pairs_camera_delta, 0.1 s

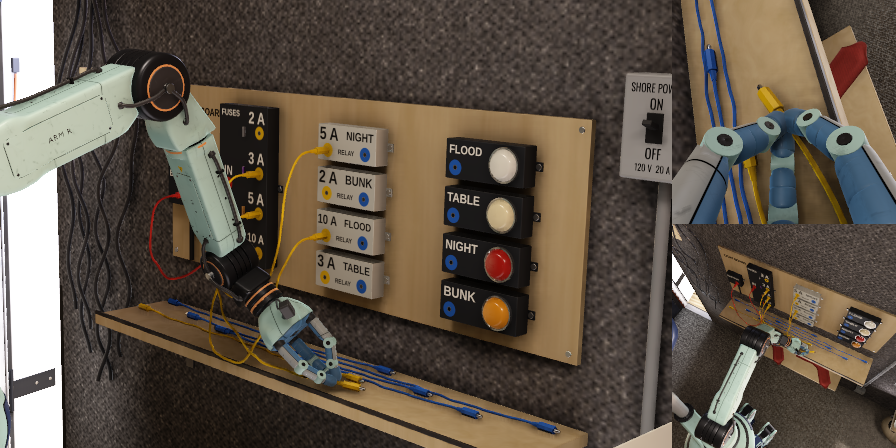R -8 244 1795, 67 72 -18, -68 69 23, 0, tips 0 -4 148, 6 3 149, -7 3 149. Base. Camera 583, 2 -98 -18

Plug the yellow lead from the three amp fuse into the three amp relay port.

position x=-7 y=-22 z=+0 thumb thumb_x=+0 thumb_y=+9 thumb_z=-4 index index_x=-13 index_y=-7 index_z=-7 middle middle_x=+12 middle_y=-6 middle_z=-7 | base forward=+0 left=+0 turn_left=+0.0
